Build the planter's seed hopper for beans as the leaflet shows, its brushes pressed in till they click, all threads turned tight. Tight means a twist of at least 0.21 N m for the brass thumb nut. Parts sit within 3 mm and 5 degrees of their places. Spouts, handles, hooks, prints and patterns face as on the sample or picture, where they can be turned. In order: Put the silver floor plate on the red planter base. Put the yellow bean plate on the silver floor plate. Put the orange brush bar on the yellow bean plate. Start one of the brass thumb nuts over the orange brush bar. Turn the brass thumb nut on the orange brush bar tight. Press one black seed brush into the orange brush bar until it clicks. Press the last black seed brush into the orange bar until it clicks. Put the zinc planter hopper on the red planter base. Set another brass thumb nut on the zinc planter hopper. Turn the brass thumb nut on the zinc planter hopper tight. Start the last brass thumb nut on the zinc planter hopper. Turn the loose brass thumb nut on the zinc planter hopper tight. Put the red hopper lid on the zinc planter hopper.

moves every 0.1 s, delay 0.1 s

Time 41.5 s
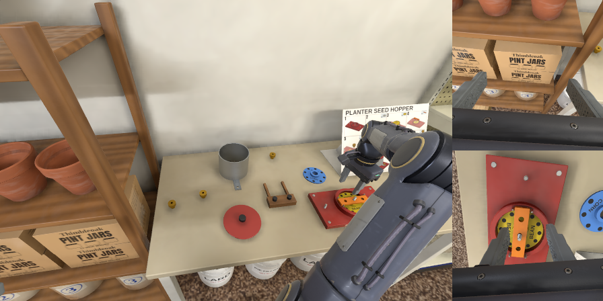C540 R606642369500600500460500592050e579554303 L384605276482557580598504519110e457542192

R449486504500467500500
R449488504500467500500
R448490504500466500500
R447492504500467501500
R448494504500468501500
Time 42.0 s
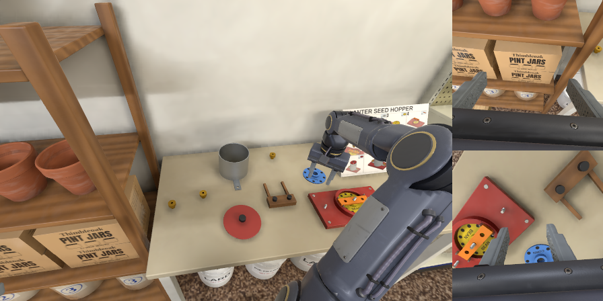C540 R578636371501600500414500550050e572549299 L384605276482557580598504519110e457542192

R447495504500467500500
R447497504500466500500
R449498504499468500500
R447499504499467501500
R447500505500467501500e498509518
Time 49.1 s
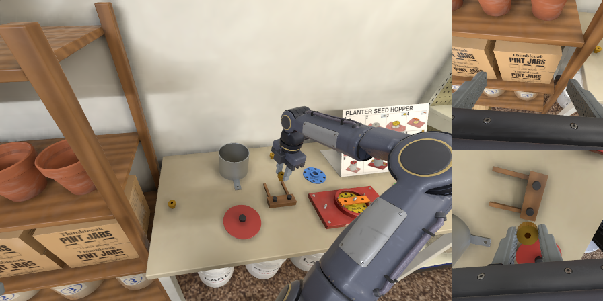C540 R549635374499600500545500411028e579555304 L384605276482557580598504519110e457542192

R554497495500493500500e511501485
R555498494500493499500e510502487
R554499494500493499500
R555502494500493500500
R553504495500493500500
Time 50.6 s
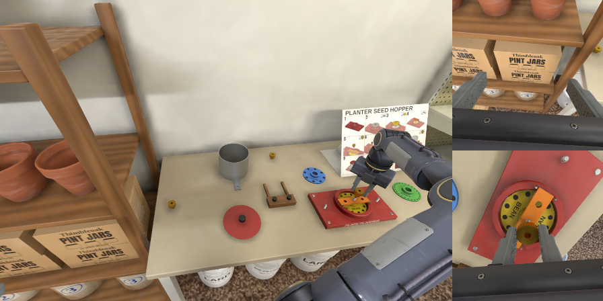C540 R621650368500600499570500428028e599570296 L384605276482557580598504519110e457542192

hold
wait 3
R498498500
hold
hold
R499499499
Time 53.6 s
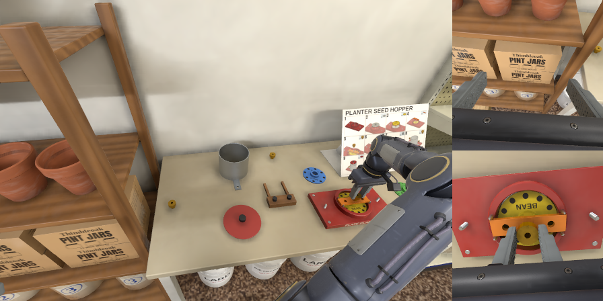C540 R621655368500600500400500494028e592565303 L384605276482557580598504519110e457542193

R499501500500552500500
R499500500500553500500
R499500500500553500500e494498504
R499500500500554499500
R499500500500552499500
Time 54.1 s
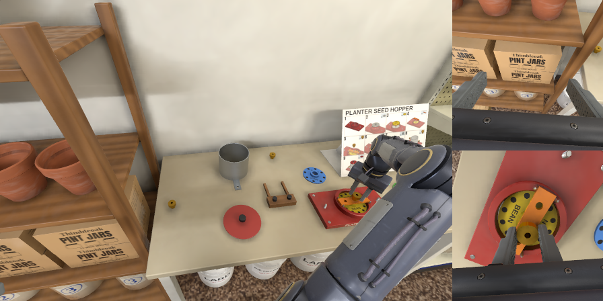C540 R620655368500600500441500581028e588563305 L384605276482557580598504519110e457542193

R499500500500552500500
R499500500500553500500
R499500499500553500500e495498504
R499500499500552500500
R499500499500552500500
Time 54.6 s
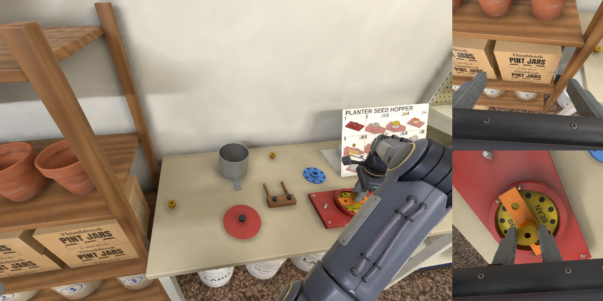C540 R620655368500600500536500593028e584562308 L384605276482557580598504519110e457542192

R499500499500553500500
R499500499500553500500
R499500499500553500500
R499500499500552500500e496500504
R499500499500546500500
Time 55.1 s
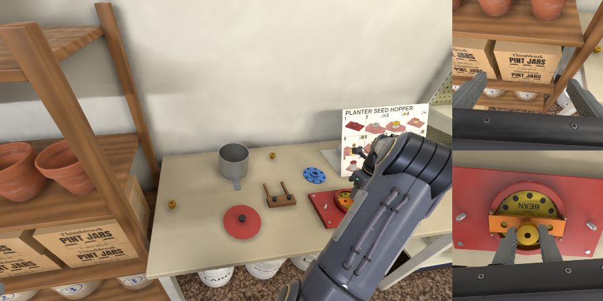C540 R621655368500600500598500521028e580561311 L384605276482557580598504519110e457542192

R499500499500537500500
R499500499500522500500
R499500499500508500500
hold
hold
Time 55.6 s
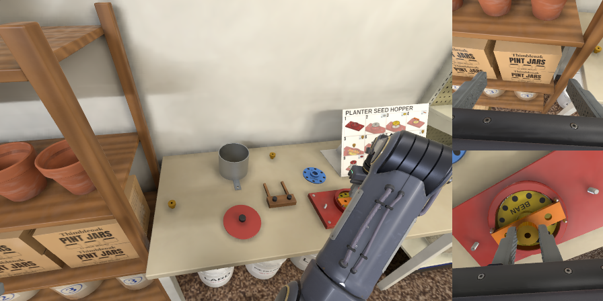C540 R621655368500600500597500476028e578561313 L384605276482557580598504519110e457542192

R499500499500500500513
hold
hold
hold
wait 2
R500499499500491500500
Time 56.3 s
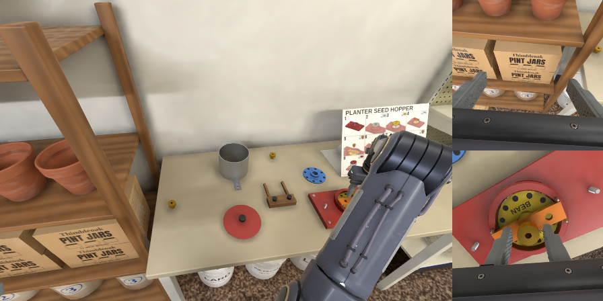C540 R620656368500600500597500476041e578561313 L384605276482557580598504519110e457542192

R500499499500476500500
R499499499500463500500
R499498499500453500500
R500499499500447500500
R500499500500447500500e509502493
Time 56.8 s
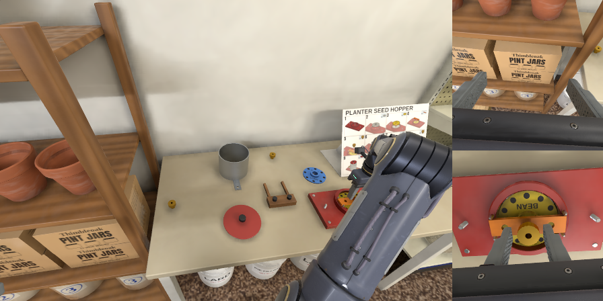C540 R620656368500600500598500517041e580561311 L384605276482557580598504519110e457542192

R500499499500447500500
R499499499500447500500
R499499499500447500500
R499499499500447500500
R500499499500446501500
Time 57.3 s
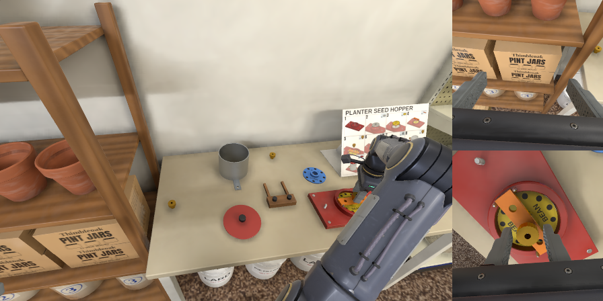C540 R620656368500600500529500596041e584562308 L384605276482557580598504519110e457542192

R500499499500447500500e509504494
R499499500500447500500
R499499499500447500500
R499499500500446500500
R499500499500448500500
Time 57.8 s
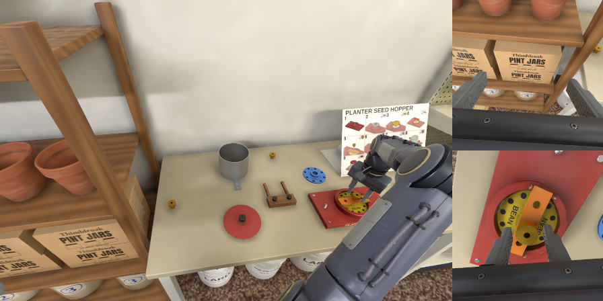C540 R620655368500600500433500574041e588563305 L384604276482557580598504519110e457542192

R499499499500447500500e509504494
R500499499500447500500
R500499499500447500500
R499499500500446500500
R499499499500446500500
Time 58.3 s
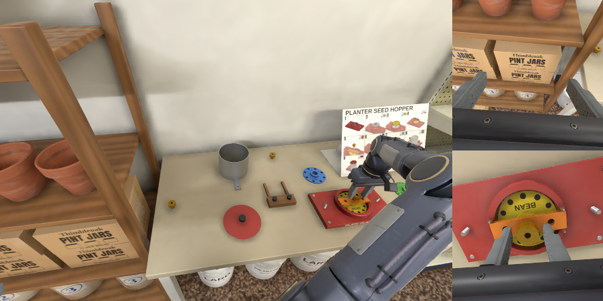C540 R620656368500600500401500484041e591565302 L384605276482557580598504519110e457542192

R499499499500446500500e509506494
R499499499500450500500
R500499499500457500500
R500499500500469500500
R499500499500486500500
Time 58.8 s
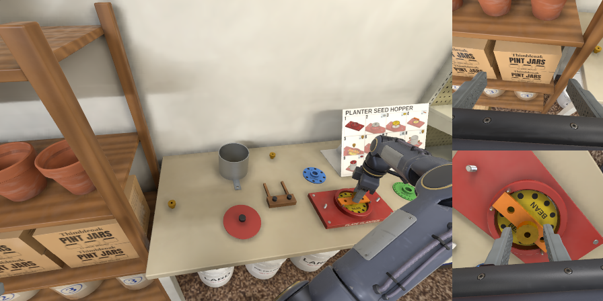C540 R620655368500600500455500411041e595567300 L384605276482557580598504519110e457542192

hold
R499499499
R500498500500500500460
R500499500500500500460
R499499499500500500460
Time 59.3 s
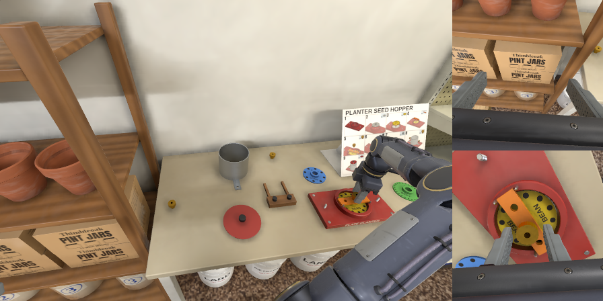C540 R620655368500600500467500406041e596568300 L384604276482557580598504519110e457542192

R499499499
R499499499500500500470
hold
R499499499500509500500
R499499499500524500500
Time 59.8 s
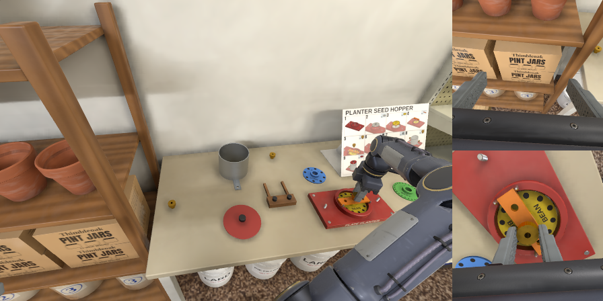C540 R620656368500600499467499406029e596568300 L384604276482557580598504519110e457542192

R499499499500537500500
R499499499500547500500
R499499499500551499500e495496504
R499499499500553499500
R499499499500555500500
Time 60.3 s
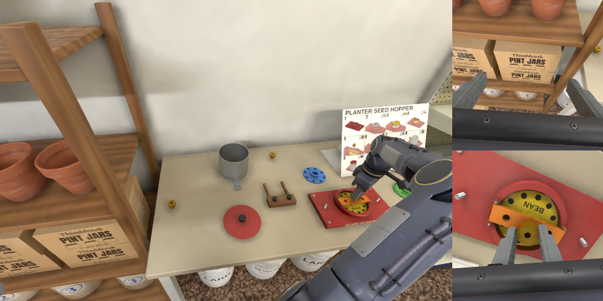C540 R620656368500600500414500450029e593566301 L384605276482557580598504519110e457542192

R499499499500553500500
R499499499500554500500
R499499499500553500500
R499499499500553499500e494497504
R499499499500554499500
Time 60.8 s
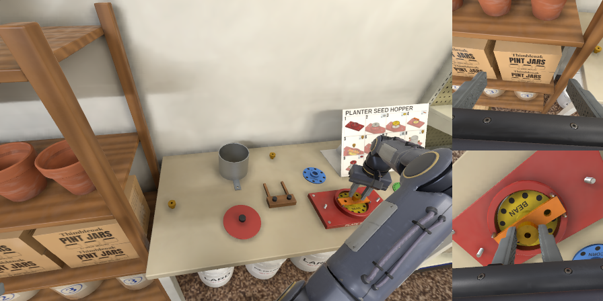C540 R620656368500600500412500547029e589564305 L384605276482557580598504519110e457542192

R499499499500553500500
R499499499500555500500
R499499499500553500500
R499499499500554500500
R499498499500553500500e495499504
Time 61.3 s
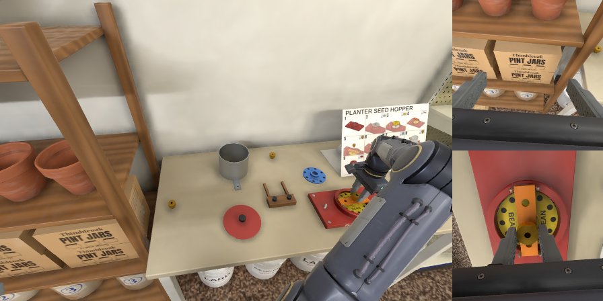C540 R621656368500600500494500600029e585562307 L384605276482557580598504519110e457542192

R499498499500554500500
R499498500500554500500
R499498500500554500500
R499498500500553500500
R499498500500554500500
